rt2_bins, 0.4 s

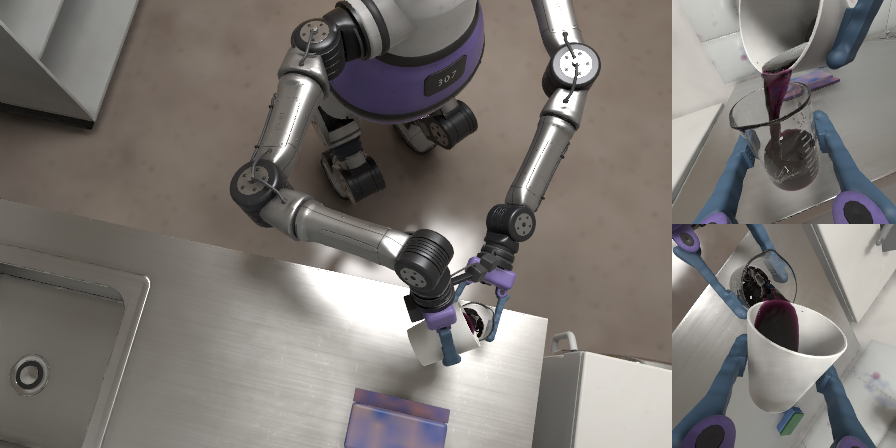R 634 -372 136, 52 -4 -85, 81 -29 51, 77. L 647 -304 47, 55 -82 -17, -83 -56 0, 68. Camera 607 -551 1141, -23 12 -97, 53 85 -2

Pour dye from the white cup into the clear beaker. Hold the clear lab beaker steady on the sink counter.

0 128 129 130 118 129 128 82 128 128 128 128 128 128 112
